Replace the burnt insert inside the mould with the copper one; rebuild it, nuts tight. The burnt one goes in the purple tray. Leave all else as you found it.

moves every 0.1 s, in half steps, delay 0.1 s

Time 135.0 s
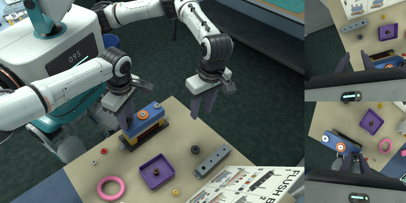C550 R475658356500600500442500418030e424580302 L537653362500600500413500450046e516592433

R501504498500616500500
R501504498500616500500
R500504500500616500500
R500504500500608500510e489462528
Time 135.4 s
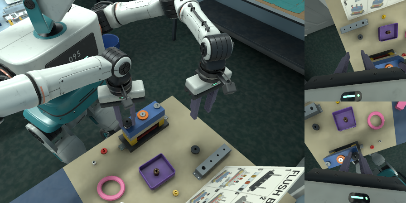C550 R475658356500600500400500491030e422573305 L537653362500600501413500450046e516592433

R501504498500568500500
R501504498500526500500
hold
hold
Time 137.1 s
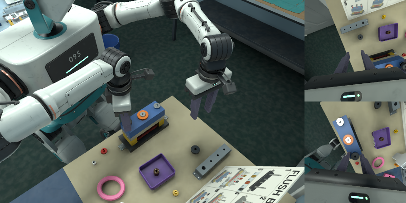C550 R475659356500600500536500407040e426587299 L537653362500600501413500450046e516592433

R499500502500382500500
R500500500499382502500
R500500500500382500500
R500500500500382500500e506520495
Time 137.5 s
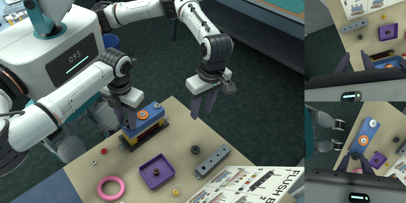C550 R475659356500600500591500459040e427592297 L537653362500600501413500450046e516592433

R500500500500382500500
R500500500500382500500
R500502500500382500500
R500500500498382499500e506516500
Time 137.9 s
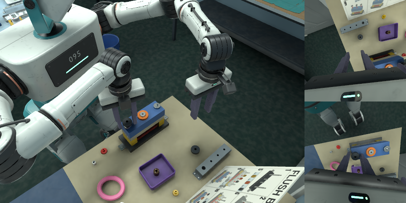C550 R475659356500600501589500545040e429597296 L537653362500600501413500450046e516592433

R499500502498382499500
R498500499499382502500
R500500500499382502500
R500500500500390500481
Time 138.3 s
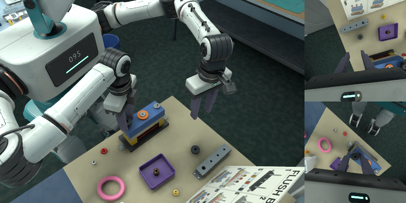C550 R475659356500600500510500600040e431603296 L537653362500600501413500450046e516592433

R499500502500428500500e502504501
R500500500500470500500
hold
hold
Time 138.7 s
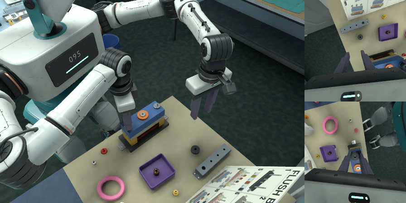C550 R475659356500600500466500594031e431604296 L537653362500600501413500450046e516592433

hold
hold
R500500500500550500500
R500500500500600500500
R500500500500618500500
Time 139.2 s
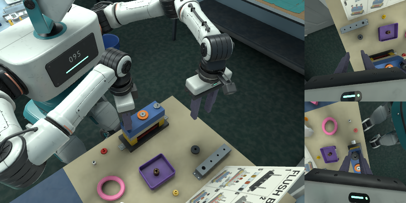C550 R475659356500600500480500598030e431603296 L537653362500600501413500450046e516592433

R500500500500618500500
R500500500500618500500e493476502
R500500500500620500500
R500500500500620500500
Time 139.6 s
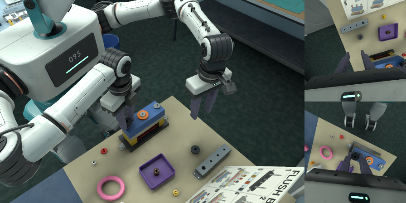C550 R475659356500600500564500577030e429599296 L537653362500600501413500450046e516592433

R500500500500618500500
R500500500500618500500e493472504
R498500499500620500500
R498500499500620500500
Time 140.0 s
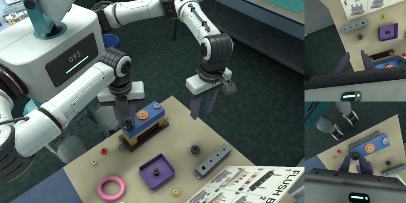C550 R475659356500600500600500498030e428594297 L537653362500600501413500450046e516592433

R498500499500618500500
R498500499500618500500e491472508
R498500499500618500500
R498500499500618500500
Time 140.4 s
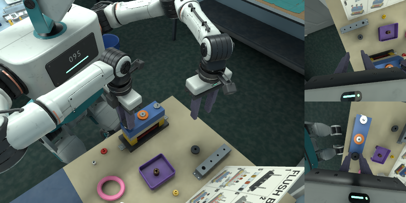C550 R475659356500600500561500421030e426589298 L537653362500600501413500450046e516592433

R498500499500618500500e492468512
R498500499499620502500
R498500501500620500500
R498500501500618500500
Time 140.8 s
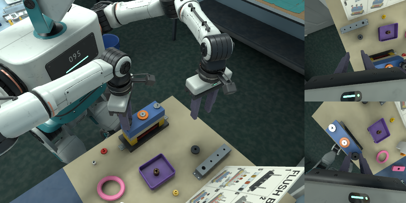C550 R475659356500600500476500403030e425582301 L537653362500600501413500450046e516592433

R498500501500618500500e490466518
R498500501502618501500
R498500501502618501500
R498500501500620500500e488462526
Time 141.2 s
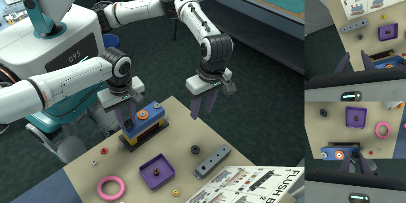C550 R475659356500600500409500458030e423575304 L537653362500600501413500450046e516592433

R498500501500612500510
R499500502500568500500
R499500502500524500500
hold
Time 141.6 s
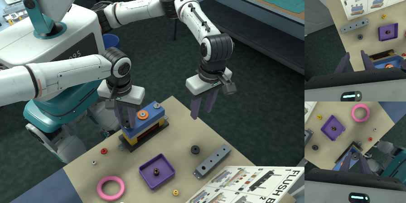C550 R475659356500600500405500531030e421569309 L537653362500600501413500450046e516592433

hold
hold
hold
hold
R500500500500450500500
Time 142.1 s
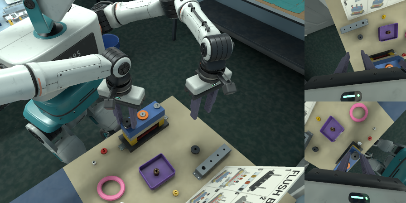C550 R475659356500600500405500533040e421569309 L537653362500600501413500450046e516592433

R500500500500400500500
R500500500500384500500
R500500500500382500500
R500500500500382500500e510530482
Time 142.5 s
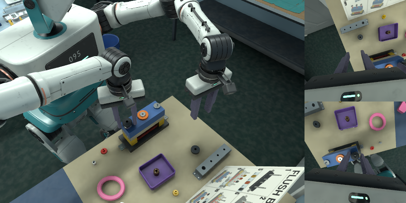C550 R475659356500600500407500464040e422574305 L537653362500600501413500450046e516592433

R500502500500382500500
R500500500500382500500
R500500500500382500500
R500500500500382500500
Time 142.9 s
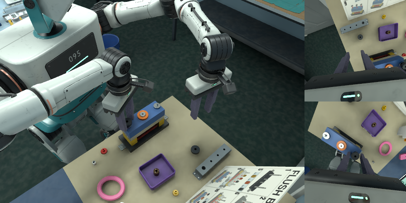C550 R475659356500600500470500405040e424581301 L537653362500600501413500450046e516592433

R500502500500382500500e507526492
R500500500500382500500
R500500500500382500500
R500500500500382500500
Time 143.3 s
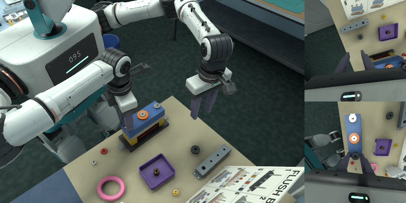C550 R475659356500600500555500417040e426588299 L537653362500600501413500450046e516592433

R500500500500382500500e506522493
R500500500500382500500
R500500500500382500500
R500502500500382500500
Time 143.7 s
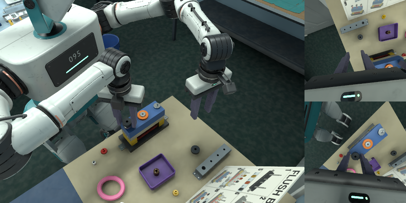C550 R475659356500600500600500502040e428595297 L537653362500600501413500450046e516592433

R500500500500382500500e505518497
R500500500500382500500
R500500500498382499500
R500500500498382499500
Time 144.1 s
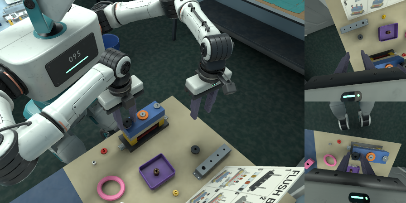C550 R475659356500600501570499572040e429598296 L537653362500600501413500450046e516592433

R500500500499382502500
R500500500499382502500e508516502
R500502500500390500481
R499500502500428500500
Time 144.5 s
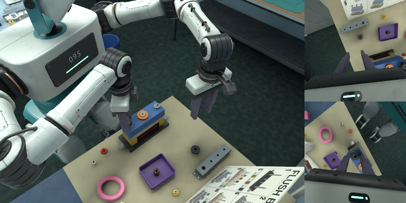C550 R475659356500600500488500599040e431603296 L537653362500600501413500450046e516592433

R500500500500470500500
hold
hold
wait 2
R500500500500550500500
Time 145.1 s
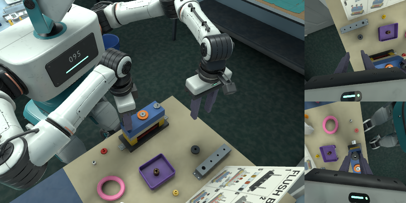C550 R475659356499600500466500594031e431605296 L537653362500600501413500450046e516592433

R502500501500600500500
R502500501498618499500e494476500
R500500500498618499500
R500500500500618500500
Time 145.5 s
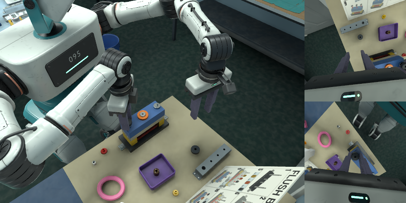C550 R475659356500600500524500597031e430602296 L537653362500600501413500450046e516592433

R500500500500618500500
R501500498498620499500e493472504
R501500498500620500500
R501500498500620500500
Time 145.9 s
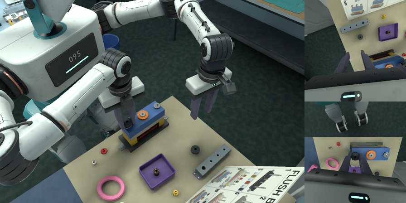C550 R475659356500600500591500542031e429597296 L537653362500600501413500450046e516592433

R499500498500618500500
R499500498500618500500e492472506
R499500498499620502500
R498500499499620502500
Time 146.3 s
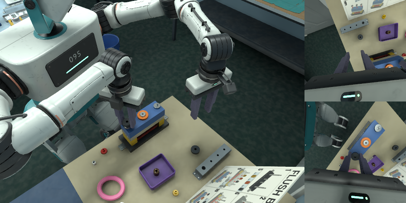C550 R475659356501600500589500455031e427592297 L537653362500600501413500450046e516592433

R498500499500618500500
R496500499500618500500e491468510
R496500499499618502500
R496500499499620502500
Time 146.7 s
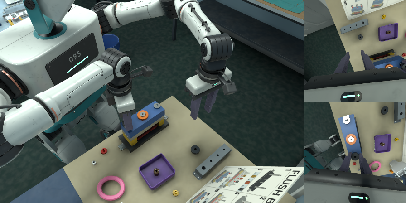C550 R475659356501600500520500402031e426586299 L537653362500600501413500450046e516592433

R496500501500620500500
R496500501502618501500e489466515
R498500501502618501500
R498500501502618501500
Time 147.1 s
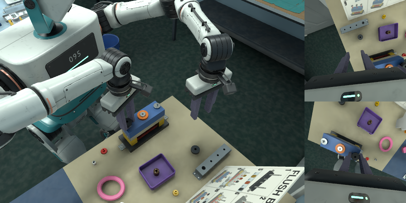C550 R475659356500600500436500423031e424579302 L537653362500600501413500450046e516592433

R498500501500618500500
R498500501500618500500
R498500501500612500510
R499500502500570500500
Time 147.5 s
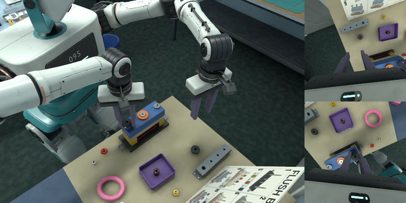C550 R475659356500600500400500502031e422572306 L537653362500600501413500450046e516592433

R499500502500524500500
hold
hold
hold
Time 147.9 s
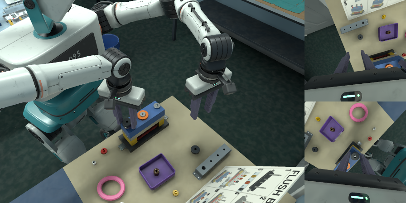C550 R475659356500600500406500533041e421570308 L537653362500600501413500450046e516592433

hold
hold
R500500500500450500500
R500500500500400500500e506526479
R500500500500384500500
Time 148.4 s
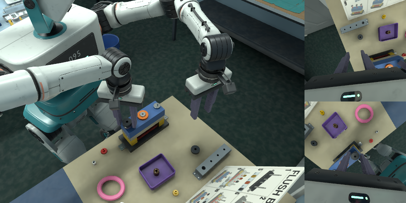C550 R475659356500600500400500496041e422573306 L537653362500600501413500450046e516592433

R500500500500382500500
R500500500500382500500
R500500500500382500500
R500500500500382500500e507528485
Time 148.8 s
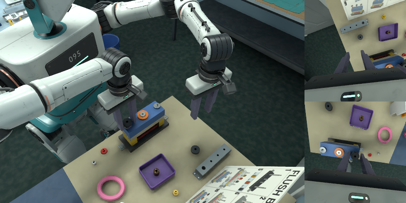C550 R475659356500600500431500427041e424579302 L537653362500600501413500450046e516592433

R500500500500382500500
R500500500500382500500
R500502500500382500500
R500500500500382500500
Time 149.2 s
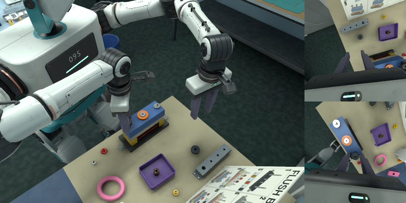C550 R475659356500600500514500401041e425585299 L537653362500600501413500450046e516592433

R500500500500382500500e506522493
R500500500500382500500
R500500500500382500500
R500500500500382500500
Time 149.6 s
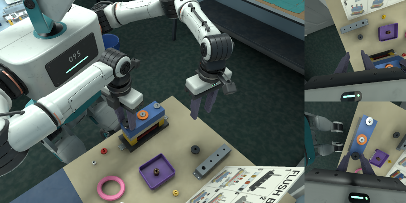C550 R475659356500600500586500449041e427591297 L537653362500600501413500450046e516592433

R500500500500382500500
R500500500500382500500e505518497
R500502500499384502500
R502500501498384499500
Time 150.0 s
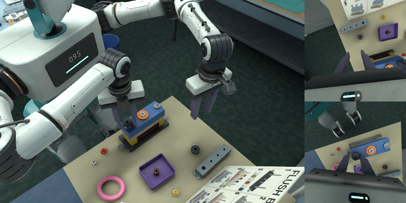C550 R475659356500600501594500535041e428597296 L537653362500600501413500450046e516592433

R500500500498382499500
R500500500500380500500
R500502500500382500500e504516499
R500502500500382500500
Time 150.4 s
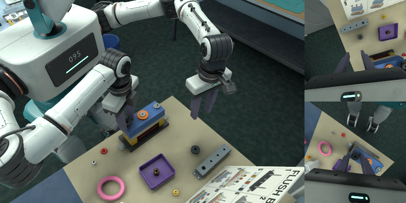C550 R475659356500600500532499595041e430602296 L537653362500600501413500450046e516592433

R500500500500390500481
R500500500500428500500
R500500500498470499500
hold
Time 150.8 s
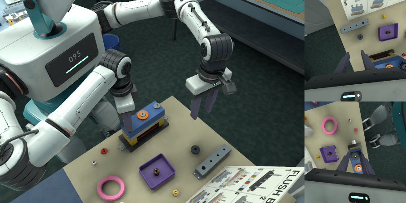C550 R475659356500600501468499595035e431605296 L537653362500600501413500450046e516592433

hold
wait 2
R500500500500548500500
R500500500500598500500e496480501
R500500500500618500500
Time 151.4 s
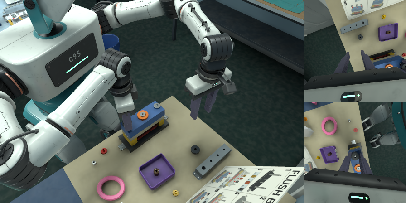C550 R475659356500600500480500598031e431605296 L537653362500600501413500450046e516592433

R500500500500620500500
R500500500500620500500
R500500500500618500500e493476502
R500500500500618500500
